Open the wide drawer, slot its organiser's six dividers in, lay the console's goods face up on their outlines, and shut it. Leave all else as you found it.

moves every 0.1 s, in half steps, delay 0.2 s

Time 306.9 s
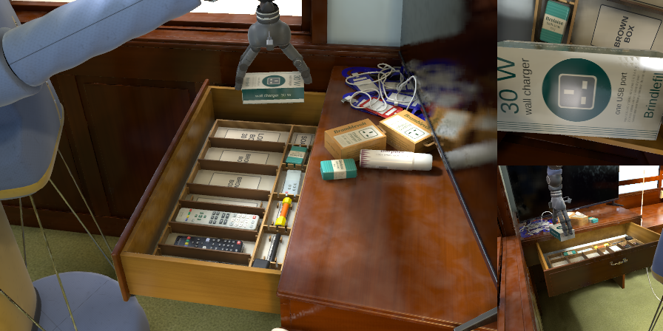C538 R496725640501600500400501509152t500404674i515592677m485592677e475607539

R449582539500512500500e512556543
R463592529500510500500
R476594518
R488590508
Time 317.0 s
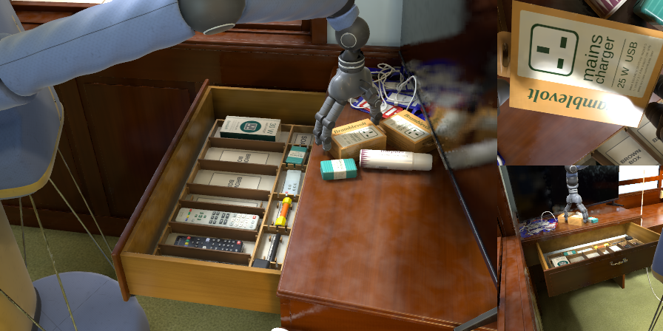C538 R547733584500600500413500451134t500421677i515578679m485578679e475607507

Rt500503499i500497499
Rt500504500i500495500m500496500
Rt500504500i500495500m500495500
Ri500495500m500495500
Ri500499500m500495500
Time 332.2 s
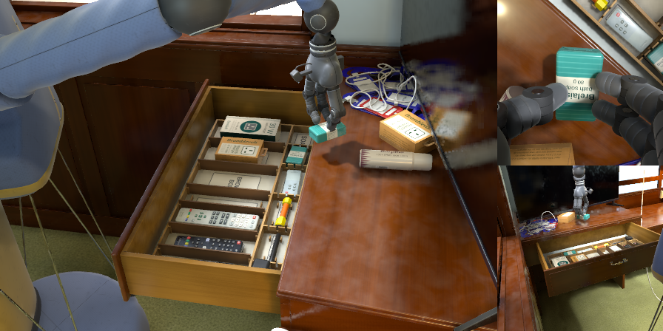C538 R531720583504600495454506588024t500477676i515523677m485523677e471600500

R476506597497464495500e509498577
R476508597497464495500e506500581
R476506597497464495500
R476510597496464497500
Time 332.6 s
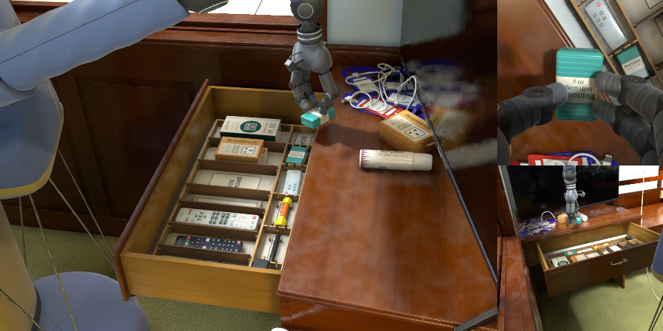C538 R527722600507600494434509575024t500477676i515523677m485523677e473599513

R476512597496462497500
R477522595497462495500e500510588
R479532594497464495500e499514587
R478550587497466495500
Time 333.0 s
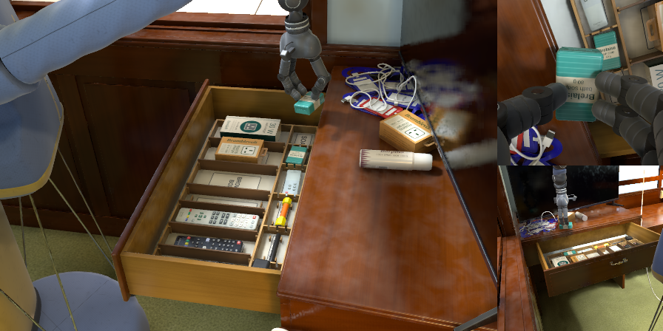C538 R522725623512599494415513551024t500477676i515523677m485523677e473599535

R480568580496468497500
R485584562496474497500
R489594545498482498500
R493596523501488496500e515566536
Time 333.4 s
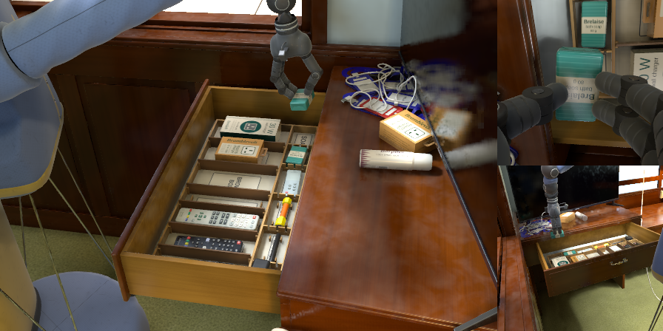C538 R518737640515599495406516529024t500477676i515523677m485523677e473607552

R494592511500492498500e513560525
R497570504e511550515
R498546502e509538508
R498522500
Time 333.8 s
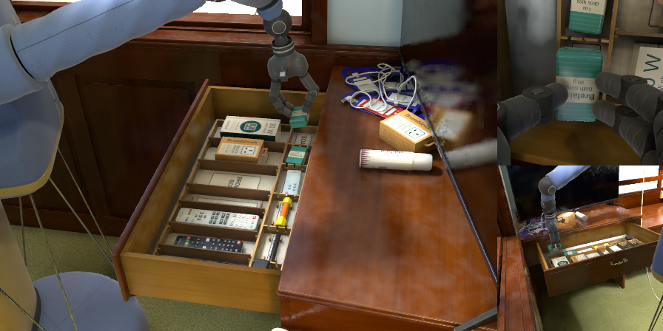C538 R517757645516599495404517521024t500477676i515523677m485523677e476618558

hold
hold
hold
R504512501504498503500
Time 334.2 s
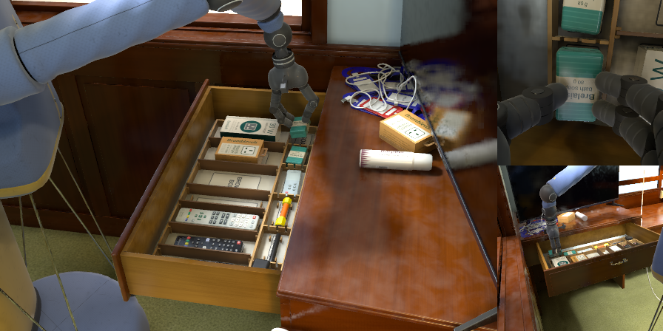C538 R517762645516599495404517522024t500477676i515523677m485523677e476620558

R510526502505498507500
R508536502
R504534503502500502500
R498526502
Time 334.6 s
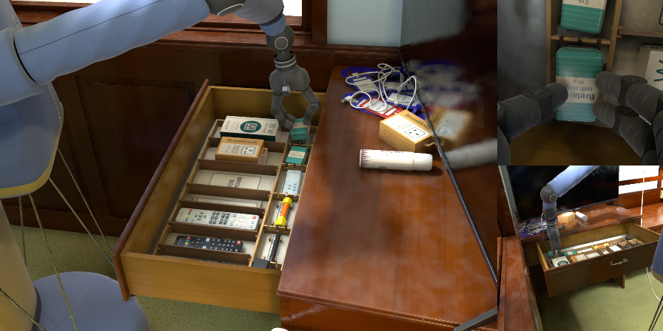C538 R518765645513599497403513521024t500477676i515523677m485523677e477625557

R498514502
R498504502
hold
hold
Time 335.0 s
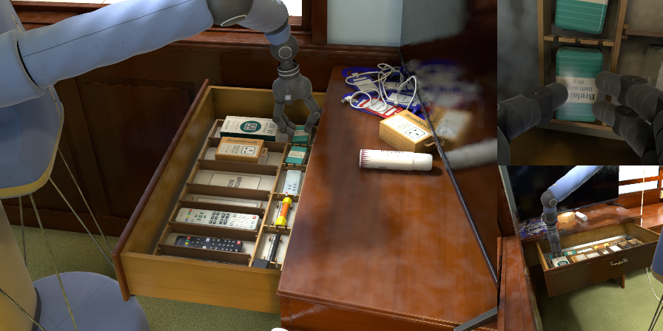C538 R518771645513599498403513521024t500477676i515523677m485523677e478628557

hold
Ri500497499m500497499
Rt500501500i500499500m500499500
Rt500496501i500503501m500503501
Rt500495501i500504501m500504501
hold
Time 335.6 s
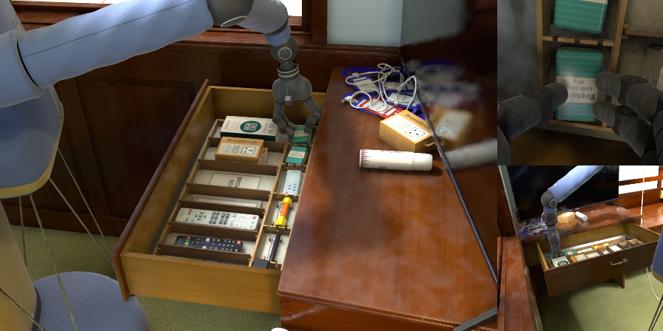C538 R518771645513599498403513521024t500477676i515523677m485523678e478628557

Ri500502500m500502500
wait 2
R496490501
R493476503
R487464503
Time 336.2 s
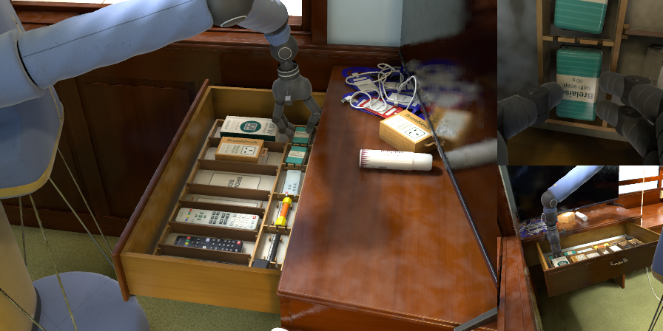C538 R518771645513599498403513521032t500472677i515527678m485527678e478628557

R481460504e494474501
R481448502e492466500
R487428502500502500500e491458494
R496408501500506500500e488448487
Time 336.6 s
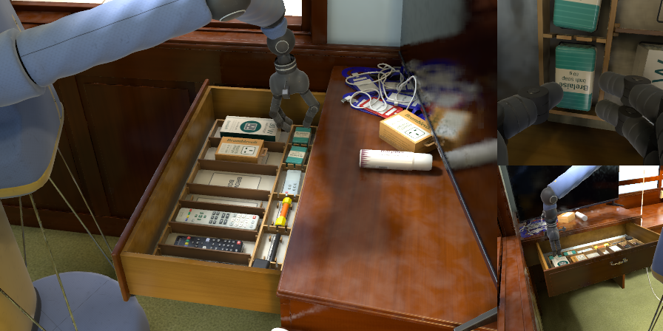C538 R516765646513599498403513521032t500472677i515527678m485527678e477623556

R500396498500508502500e486444487
R507396487500512502500t500492500i500508500m500508500e486446479
R517402469502518502500t500485500i500515500m500515500e491454463
R529422449502528502500t500486500e497470453
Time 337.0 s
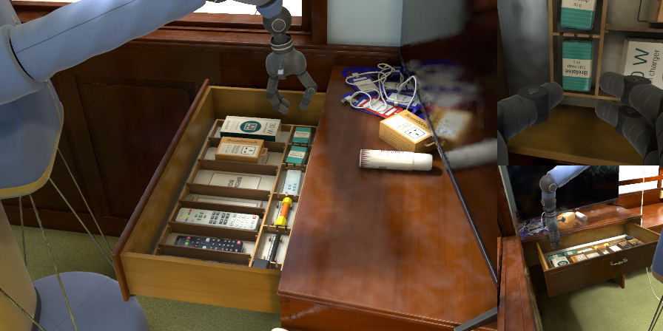C538 R515748646513599498404513524033t500472677i515527678m485527678e475612553

R538446432502534502500e503484445
R543470427502536502500
R544482425504536503500
R544488425504536503500
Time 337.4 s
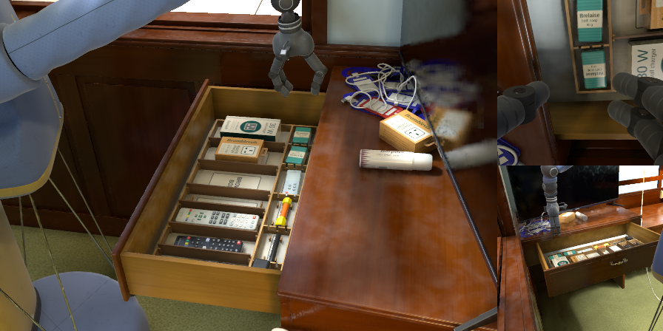C538 R520731636511599497410512541061t500458677i515541678m485541678e474603543

R542488425502536502500
R544488425502536500500e505508454
R543486427502536500500
R544486425502536502500
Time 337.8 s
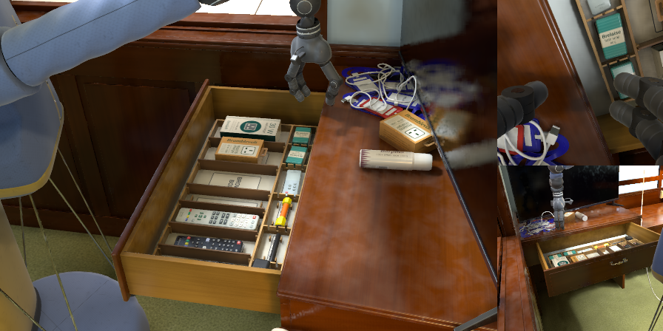C538 R530729620508600497423508564063t500457677i515542678m485542678e475605530

R542488425502536502500
R544488425502536500500
R544488425502538500500
R544488425504538501500e502512462
